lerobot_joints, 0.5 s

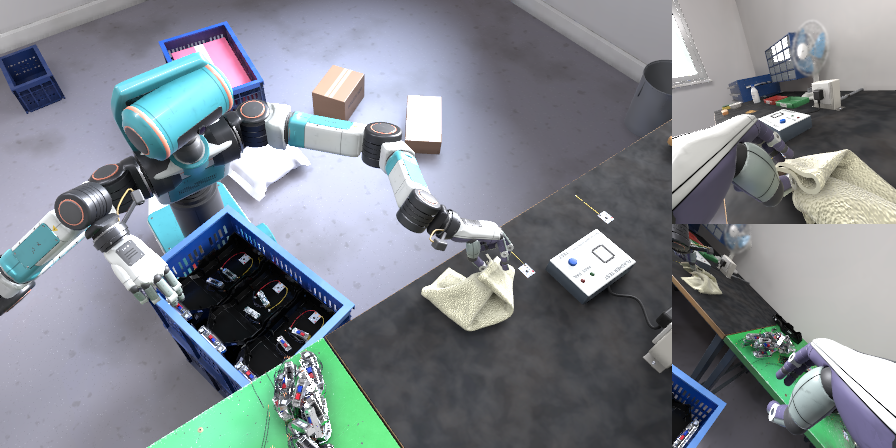R joints 133 60 -56 117 83 -91 43, 580 -200 918, 25 6 -97, 93 25 26, 30, tips 15 25 122, 23 70 123, 7 70 123, -9 31 79, -18 32 71. L joints 115 46 -67 76 25 -85 97, 842 417 793, 56 10 -82, -30 -90 -31, 18, tips 15 -32 122, 24 -64 123, 6 -65 123, -9 -30 75, -18 -31 65. Torso joints 17. Camera 1191 -187 1819, -51 30 -81, 55 83 -4
{"right_j1.pos": 133.3, "right_j2.pos": 59.7, "right_j3.pos": -56.2, "right_j4.pos": 117.5, "right_j5.pos": 83.5, "right_j6.pos": -90.8, "right_j7.pos": 42.5, "right_grip.pos": 32, "right_thumb_x.pos": 14.8, "right_thumb_y.pos": 24.7, "right_thumb_z.pos": 122.1, "right_index_x.pos": 23.5, "right_index_y.pos": 70.1, "right_index_z.pos": 122.8, "right_middle_x.pos": 6.6, "right_middle_y.pos": 69.8, "right_middle_z.pos": 122.6, "right_ring_x.pos": -8.7, "right_ring_y.pos": 31.4, "right_ring_z.pos": 78.6, "right_little_x.pos": -18.4, "right_little_y.pos": 31.8, "right_little_z.pos": 70.6, "left_j1.pos": 114.5, "left_j2.pos": 45.9, "left_j3.pos": -66.7, "left_j4.pos": 75.6, "left_j5.pos": 24.9, "left_j6.pos": -85.4, "left_j7.pos": 96.9, "left_grip.pos": 20, "left_thumb_x.pos": 14.7, "left_thumb_y.pos": -31.6, "left_thumb_z.pos": 121.7, "left_index_x.pos": 23.8, "left_index_y.pos": -64.5, "left_index_z.pos": 122.9, "left_middle_x.pos": 6.5, "left_middle_y.pos": -65.4, "left_middle_z.pos": 122.9, "left_ring_x.pos": -8.7, "left_ring_y.pos": -30.3, "left_ring_z.pos": 74.7, "left_little_x.pos": -18.0, "left_little_y.pos": -31.2, "left_little_z.pos": 65.4, "t1.pos": 17.3}

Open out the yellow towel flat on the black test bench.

{"right_j1.pos": 133.3, "right_j2.pos": 59.7, "right_j3.pos": -56.1, "right_j4.pos": 117.5, "right_j5.pos": 83.5, "right_j6.pos": -90.8, "right_j7.pos": 42.5, "right_grip.pos": 32, "right_thumb_x.pos": 14.6, "right_thumb_y.pos": 24.2, "right_thumb_z.pos": 121.6, "right_index_x.pos": 23.5, "right_index_y.pos": 69.6, "right_index_z.pos": 122.8, "right_middle_x.pos": 6.6, "right_middle_y.pos": 70.0, "right_middle_z.pos": 122.7, "right_ring_x.pos": -8.7, "right_ring_y.pos": 30.9, "right_ring_z.pos": 78.0, "right_little_x.pos": -17.7, "right_little_y.pos": 32.6, "right_little_z.pos": 70.3, "left_j1.pos": 116.1, "left_j2.pos": 45.2, "left_j3.pos": -65.9, "left_j4.pos": 75.7, "left_j5.pos": 25.2, "left_j6.pos": -87.3, "left_j7.pos": 95.6, "left_grip.pos": 33, "left_thumb_x.pos": 15.3, "left_thumb_y.pos": -24.9, "left_thumb_z.pos": 122.0, "left_index_x.pos": 23.7, "left_index_y.pos": -70.2, "left_index_z.pos": 123.1, "left_middle_x.pos": 6.4, "left_middle_y.pos": -70.3, "left_middle_z.pos": 122.8, "left_ring_x.pos": -8.3, "left_ring_y.pos": -31.5, "left_ring_z.pos": 77.8, "left_little_x.pos": -17.9, "left_little_y.pos": -31.7, "left_little_z.pos": 69.8, "t1.pos": 17.3}
